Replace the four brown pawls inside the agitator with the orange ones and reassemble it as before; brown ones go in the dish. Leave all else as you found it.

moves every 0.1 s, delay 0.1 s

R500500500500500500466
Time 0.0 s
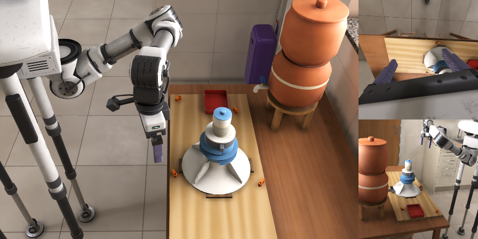C545 R483676402501600499472501596110e489641489

R502498502500498500500
R504496505501494500500
R509495511501485500500
R515495517500474500500e494495516
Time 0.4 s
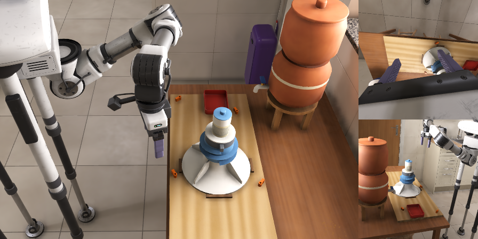C545 R484675403501600500467500594084e489641490

R519496521500462500500e496501520
R521497523500453500500e494499521
R521499523501447500500e495502520
R520499522501444500500e493498519
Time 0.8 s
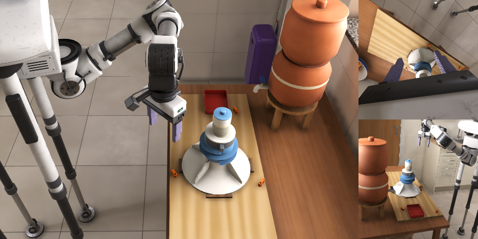C545 R491674411500600500422500563076e487640497

R518500520500444500500e496503517
R517501519500444499500e493498517
R516502518501444499500e494500515
R516502518501443500500e493498513
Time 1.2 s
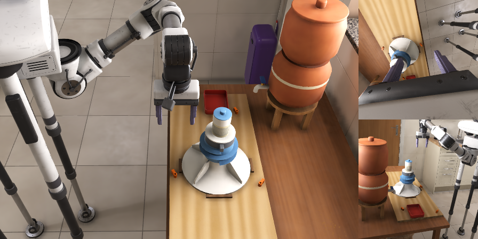C545 R499674420500600500401500490076e484640504

R516502517500443500500e495502513
R516503517500443500500e495501513
R515503517501444500500e497503511
R514504518502444502500e497502509
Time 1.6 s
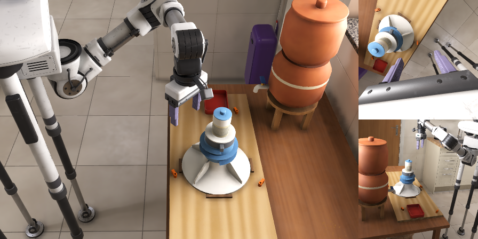C545 R505675426499600500437500422076e482640510

R512504517503447507500e496500507
R511503515502450513500
R509503513500453518500
R508503511497456522500
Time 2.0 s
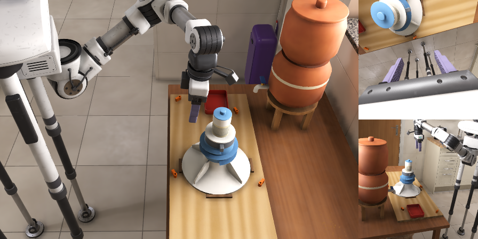C545 R510676433487599499505499400076e481640513

R509504510493458522500
R511503509489458521500
R513504510486458519500e491526536
R516504511484457516500e488537543
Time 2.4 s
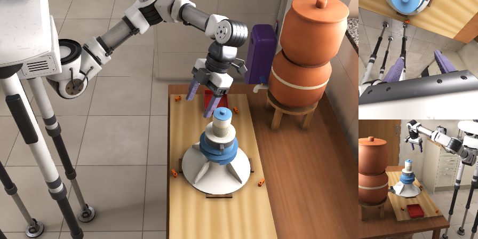C545 R514677437466590473561499421076e479644519

R523508517485458512500e481535545
R530512524487461508500
R535520532492472504500
R536527537496486501500
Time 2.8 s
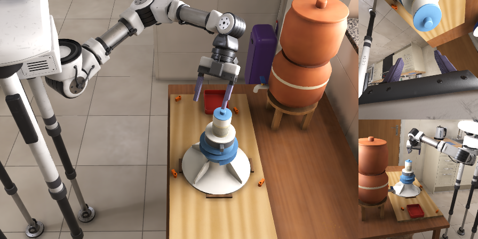C545 R524681445478576439594500466076e472656536

R533533535
R526534528
R516529518
R508521509
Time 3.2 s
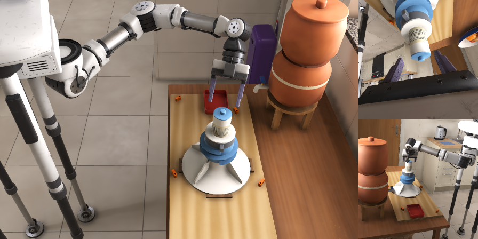C545 R536694457481575436596500472076e471665541

R503512503
hold
R500501500
hold
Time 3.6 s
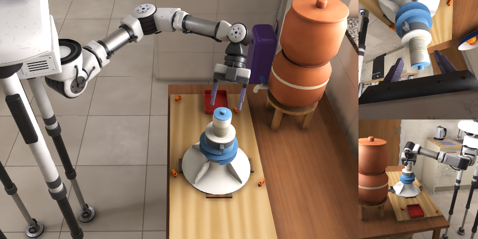C545 R538698459482575437596500472076e471668541

hold
R499504497
R497509494
R495517488
R495523483
R494524480
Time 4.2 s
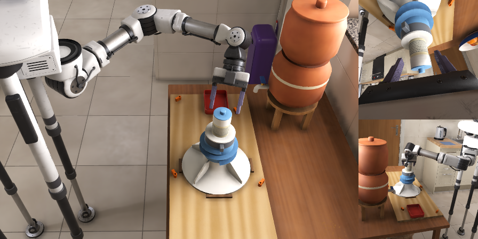C545 R537702456482575437596500472076e472669541

R495521482
R496516486
R497512490
R498508494
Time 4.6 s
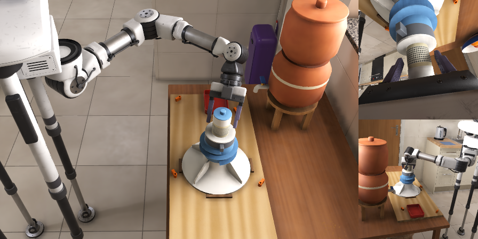C545 R535710449482575437596500472076e473672540

R499504497
R500501498
R500500499
hold
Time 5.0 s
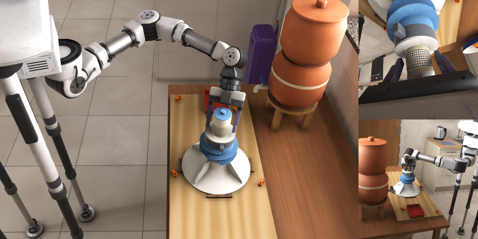C545 R534713448482575437596500472076e474673540

R500500500500500500470
hold
R500500500
hold
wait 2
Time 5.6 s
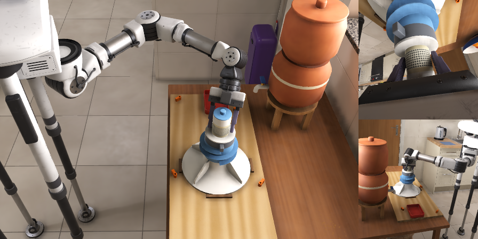C545 R534713447482575437596500472056e474673540

hold
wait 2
R500499500500500498500
R500497500499500497500
R500496500500500499500
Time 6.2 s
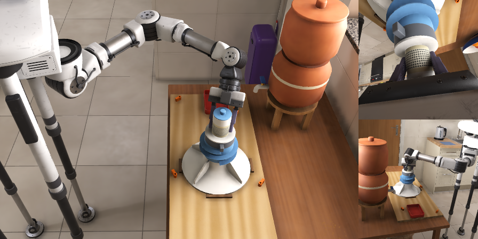C545 R534713447482575437596499472055e474673540

R500496500500500501500
R500498500
hold
hold
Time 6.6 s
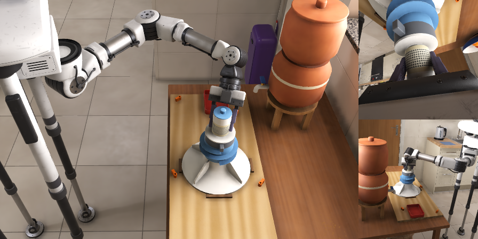C545 R534711447481575437596500472055e474673540

hold
R500496501
R500491501
R500482500
R499476501
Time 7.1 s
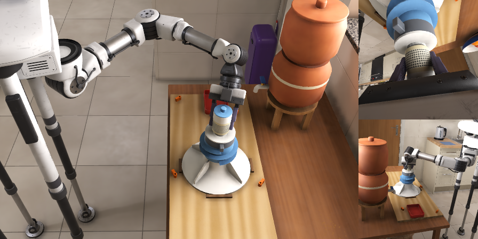C545 R534709448482575437596500472055e474672540

R495474508
R490478517500499500500
R481491529500498500500
R474505538500497500500e465507530
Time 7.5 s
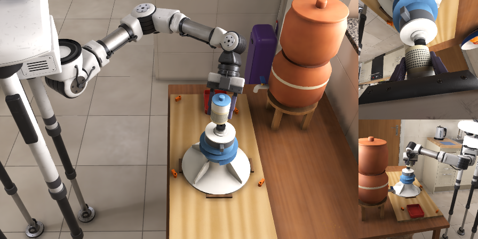C545 R532700452482575437596500473055e471667541

R471522543500497500500
R472533542500496501500
R475542538500495501500
R477546534500495501500
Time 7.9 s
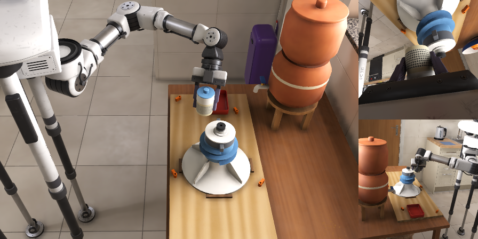C545 R521710469486575436598500478055e456672554

R480550530500495500500
R482552528500495500500
R483554525500495500500
R485555522500495500500e472529508
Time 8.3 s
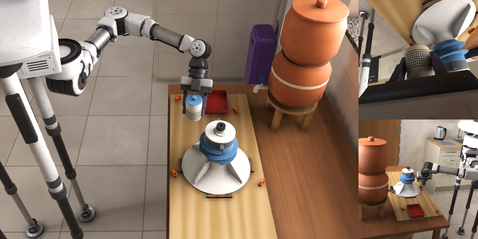C545 R513730481490575434599500485055e441681562

R488553518501496500500e478527505
R490550514501497500500
R494541509
R496531506500499500500
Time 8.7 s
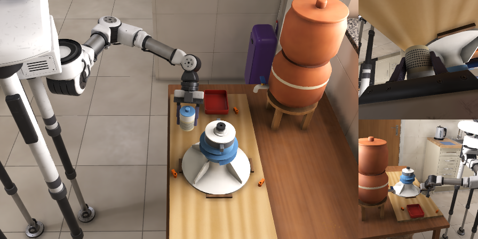C545 R508751488494575434600500491055e432692564

R499521502
R500515501
R500510500
R500506500
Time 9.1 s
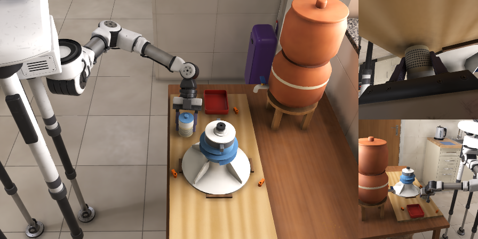C545 R508759489494575434600500491055e431697564

hold
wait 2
R500500500500500500521
hold
hold
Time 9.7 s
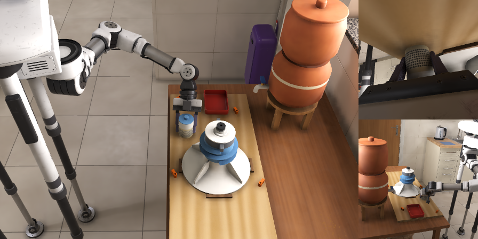C545 R508761489494575434600500491055e431698564

hold
hold
hold
R500498500
R500494500
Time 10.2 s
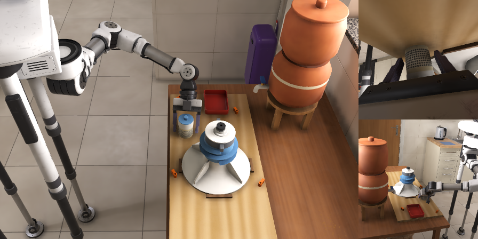C545 R508761489494575434600500491076e431698564

R500487500
R500479500
R500469500
R500460501e496482503
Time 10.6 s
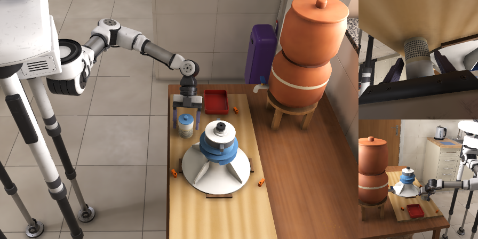C545 R508754489494575434600500491076e431695564

R501450500e498480502
R501443500
R502439498
R502437496
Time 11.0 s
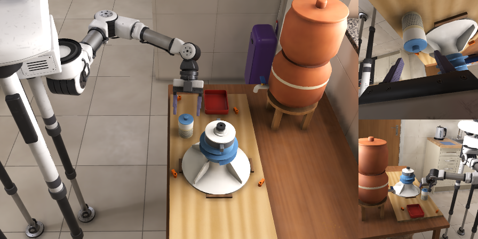C545 R508734489494575435600500491076e430686565

R503438494501505500466
R504440492503514500500
R504447490507525498500
R505456490512535496500
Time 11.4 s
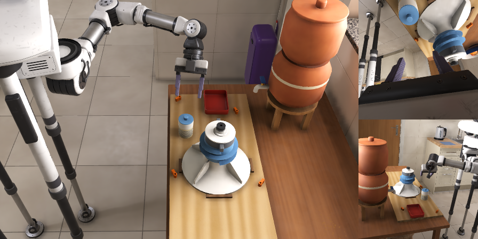C545 R509709486487577438598500480062e434673563

R506466490515540493500
R509473490517541489500
R511479488517540486500
R514484486515539483500
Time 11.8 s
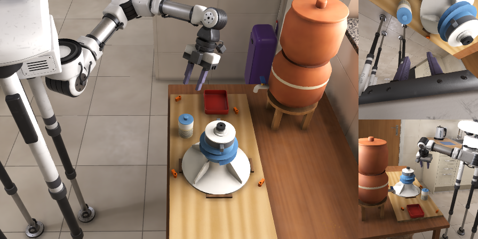C545 R512696482471590468573499432042e453659552

R516489484512539481500
R518494482510540480500
R519498478506542481500
R520502474502545484500
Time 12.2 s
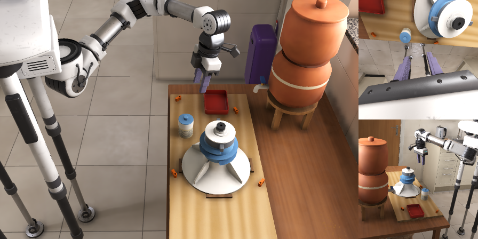C545 R518691475487599496526500403042e464652542

R521507471500548489500e524516485
R521511469499550494500
R520516468499551498500e526511477
R519519467499550500500e523505475
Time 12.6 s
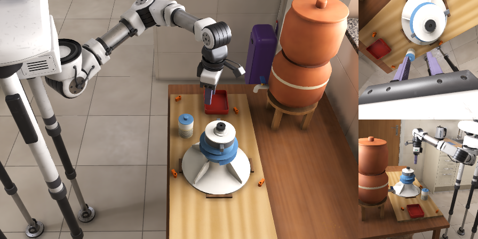C545 R526694463500600500460500408042e474657535

R518522469499544500500e522508476
R516523472499535500500
R513521479500524499500
R508516487500515499500
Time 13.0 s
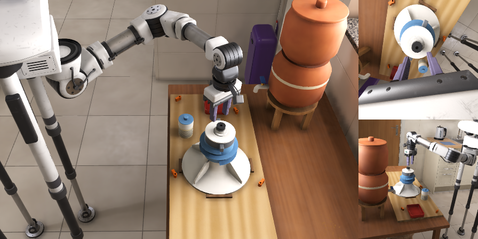C545 R534704450500600500415500447042e484661524

R503510494500507500500
hold
hold
R500500500
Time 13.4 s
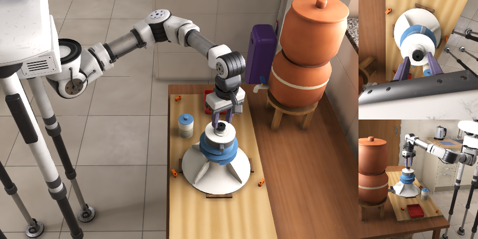C545 R535707449500600500412500452042e485663522

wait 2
R500503501500501500500
R500507501500502499500
R500510501
R500511501
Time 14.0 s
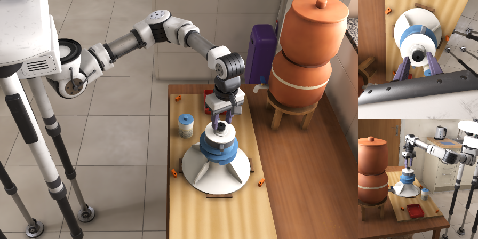C545 R535708449500600500411500454042e485664523

R500509501
R500506500500500501481
hold
hold
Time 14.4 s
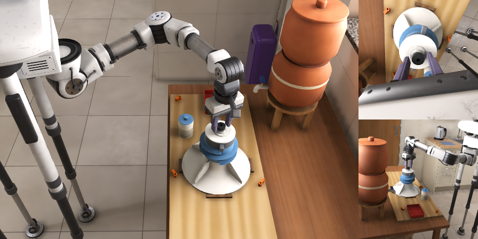C545 R535712449500600500411500454042e485665524

hold
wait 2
R500500500
R500501500500497500492
R500502500500492500500
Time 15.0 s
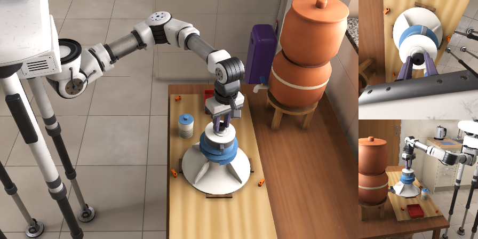C545 R535712449500600500411500454029e485665523

R500503500500479500500
R500503500500465499500
R500503500500450499500
R500503500501441500500
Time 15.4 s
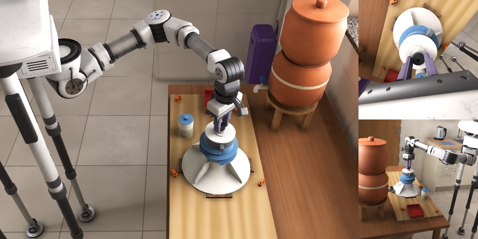C545 R535712449500600500432500427029e485664523

R500502501501438500500
R500502500501438500500
R500502500501439500500e497490499
R500502500501439500500
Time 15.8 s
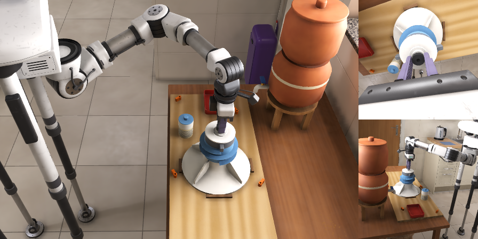C545 R535712449500600500510500400029e484659523

R500501500501439500500
R500501500501438501500
R500501500501438501500e499492497
R500501500501439501500e501501499
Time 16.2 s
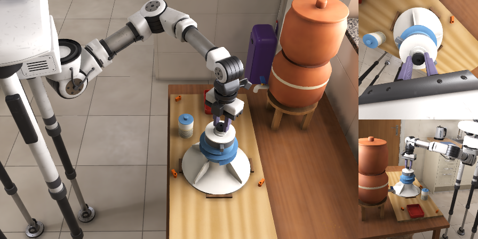C545 R535712449500600499581499442029e482654523

R500500500501440501500
R500500500501443501500
R500500500501462500500
hold
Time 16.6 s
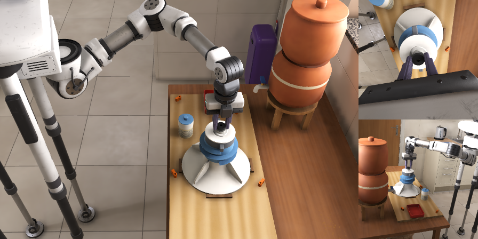C545 R535711449500600500598500517029e481652522

hold
hold
R500500500500500500511
hold
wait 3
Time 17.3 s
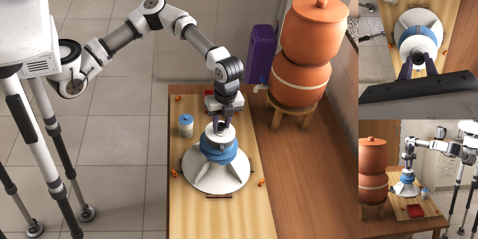C545 R535711449500600500597500523035e481651522

hold
R500500500500513500500
R500500500500537500500e505513502
R500500500500556500500
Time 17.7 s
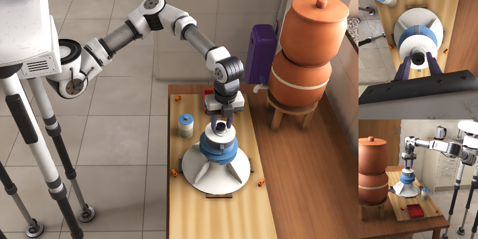C545 R535711449500600500599500512040e481651522

R500500500500563500500
R500500499500564500500
R500500499500564500500
R500501500499564501500
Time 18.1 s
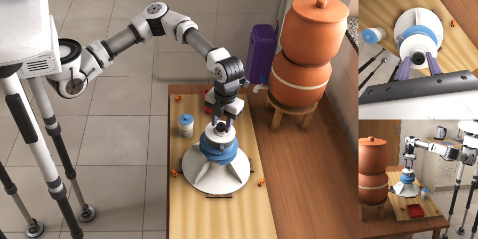C545 R535711449500600500565500424040e483658523

R500500501499564500500
R500500500499563500500
R500500500500563500500
R500500499500564500500e504514499
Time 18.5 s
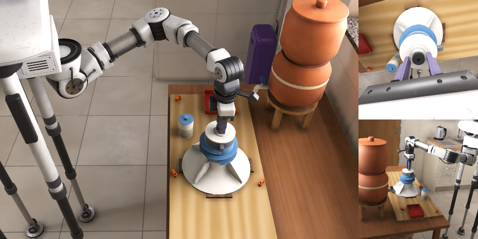C545 R535711449500600500483500401040e485663524

R500500500500564500500
R500500500499564500500
R500500500499564500500
R501500500499564500500
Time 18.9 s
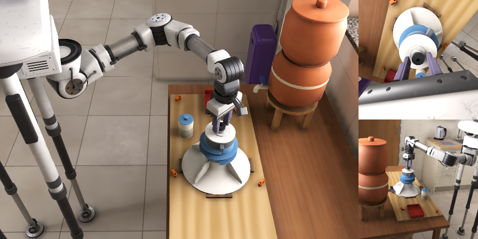C545 R535711449500600500419500442040e485667524

R500501500500564500500e500500500
R500501500500564500500e499494500
R500500500500564500500
R500499500500563500500
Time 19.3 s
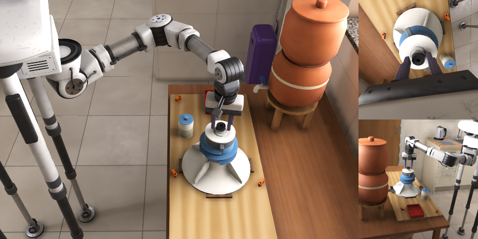C545 R535712449500600500404500526040e486668524

R500500500500564500500
R500500500500564500500e499496500
R500500500499564500500
R500500500499563500500
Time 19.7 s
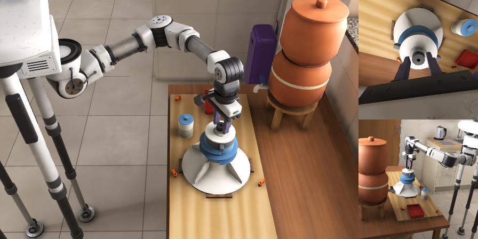C545 R535712449501600500459500591040e486669524

R500500500500564501500
R500500500500564500500
R500500500500564500500
R500500500500551500483
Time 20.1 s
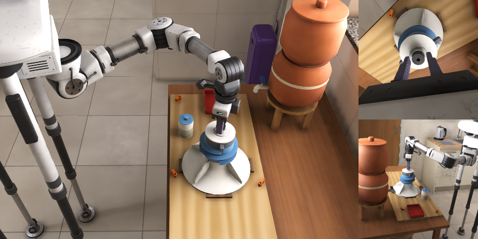C545 R535711449500600500545500589040e486671523

R500500500500527500500
R500500500500508500500
hold
R500500500
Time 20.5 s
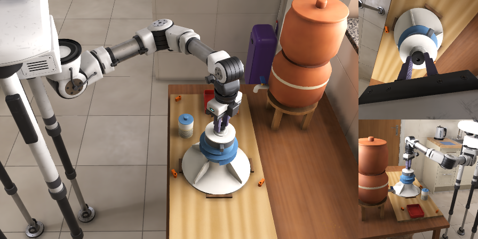C545 R535711449500600500573500568029e487672523

hold
R500500500500486500491
R500500500500463500500
R500500500501445500500
R500500500501438500500
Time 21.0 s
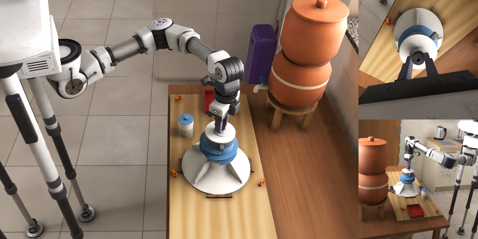C545 R535711449500600500548500588029e486671523

R500500500501436500500
R500500500501436500500
R500500500501436500500
R500500500501436500500
